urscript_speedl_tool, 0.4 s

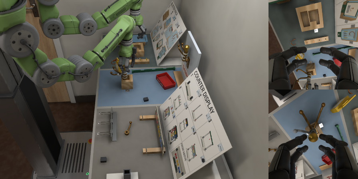R -38 740 960, 0 100 0, 38 0 92, 32, tips 19 -24 147, 18 24 147, -18 24 147, -18 -23 147. L 5 698 1204, 0 100 0, 99 0 -15, 31, tips 18 24 130, 18 -24 131, -18 -24 131, -18 24 131. Base. Camera 887, 0 69 73, 100 0 0

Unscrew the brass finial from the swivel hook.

speedl(in_tool([0.010, -0.027, -0.001, 0.00, 0.00, 1.66]), a=5) # right
rq_move(188) # right
set_thumb([0.000, 0.000, 0.000]) # right
set_index([0.000, 0.000, 0.000]) # right
set_middle([0.000, 0.000, 0.000]) # right
set_ring([0.000, 0.000, 0.000]) # right
speedl(in_tool([0.000, 0.000, 0.000, 0.00, 0.00, 0.00]), a=5) # left
rq_move(191) # left
set_thumb([0.000, 0.000, 0.000]) # left
set_index([0.000, 0.000, 0.000]) # left
set_middle([0.000, 0.000, 0.000]) # left
set_ring([0.000, 0.000, 0.000]) # left
set_base([0.000, 0.000, 0.000])
